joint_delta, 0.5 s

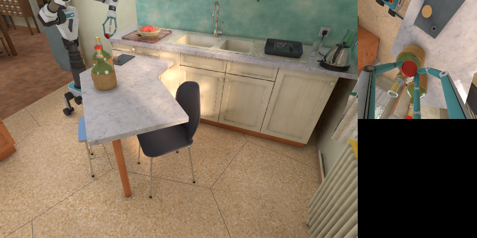R joints 133 0 -116 83 119 -95 57, 607 -3 1052, 6 -40 -91, 98 20 -2, 31, tips 0 -51 200, 3 3 199, -10 4 201. Torso joints 273. Base. Camera 2141 -1363 1611, -42 68 -60, 85 52 1

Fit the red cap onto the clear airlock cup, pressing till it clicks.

R372602572567515746501485t500507499i497495498m503495498 B500500500
